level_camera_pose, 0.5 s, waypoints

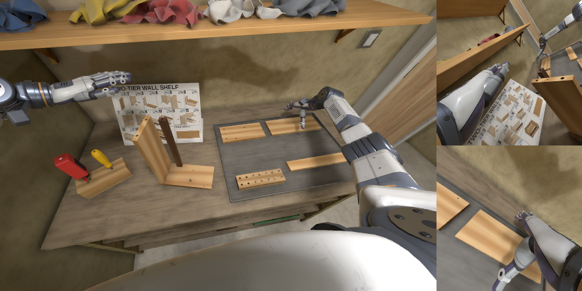R 410 585 635, -7 99 -9, -21 7 97, 96, tips 15 -36 106, 21 130 107, 4 130 108, -13 131 104, -30 124 84. L -329 314 404, 41 85 32, -67 52 -53, 30, tips 55 -104 75, 27 -144 97, 4 -153 102, -18 -145 97, -40 -123 85. Base. Head -14 52. Camera 666, 0 79 62, 100 0 0
R603646409493599491479507597096t500500500i500500500m500500500r500500500l500500500 L418579351541585532433552447030t500500500i500500500m500500500r500500500l500500500 B500500500 E500500

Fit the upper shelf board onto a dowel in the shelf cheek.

R608656412501600496482504598096i500501500l500501499 L418579351541585532433552447029i500501501m500500501r501501501 E501500
